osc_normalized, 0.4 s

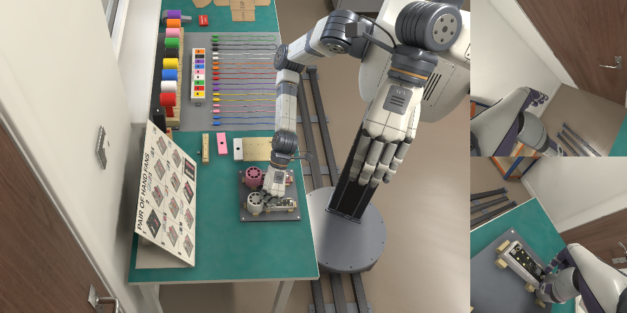R 347 -288 56, 18 -29 -94, 89 46 3, 9, tips 15 30 125, 15 64 126, 7 44 73, -9 40 65, -21 39 59. L 597 -68 758, 0 0 -100, -100 0 0, 96, tips 15 12 123, 21 -106 124, 4 -106 125, -13 -107 122, -28 -104 102. Base. Camera 1110 -102 1342, -55 -23 -80, -41 91 2

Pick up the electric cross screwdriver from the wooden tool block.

[0.002, 0.002, 0.008, 0.000, 0.000, 0.000, 0.89, 0.000, 0.012, -0.002, 0.001, -0.015, -0.001, 0.000, 0.000, 0.007, 0.000, 0.000, 0.000, -0.002, 0.000, 0.007, 0.000, 0.000, 0.000, 0.000, 0.000, 0.000, -1.00, 0.000, 0.000, 0.000, 0.000, 0.000, 0.000, 0.000, 0.000, 0.000, 0.000, 0.000, 0.000, 0.000, 0.000, 0.000, 0.000, 0.000, 0.000]
